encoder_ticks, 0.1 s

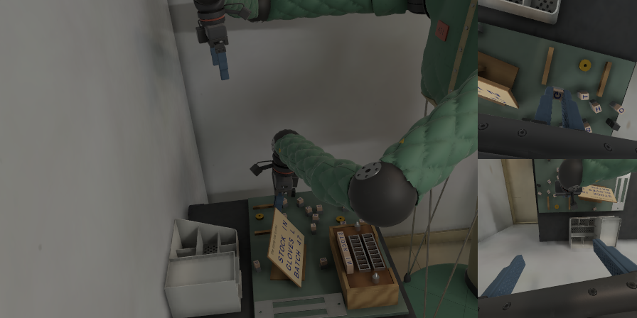R joints 85 38 -67 106 -89 110 -113, 746 -132 527, 0 0 -100, 0 100 0, 110. L joints 73 24 -104 108 54 -73 -98, 650 -62 94, 21 -5 -98, -20 -98 0, 15. Torso joints 787. Camera 904 1076 961, -12 -85 -51, -97 21 -13
3013,2481,1284,3255,1035,3298,766,110,2879,2320,861,3282,2666,1216,931,15,787

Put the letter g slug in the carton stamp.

3013,2480,1283,3255,1034,3298,766,110,2870,2361,890,3354,2659,1121,1168,10,787
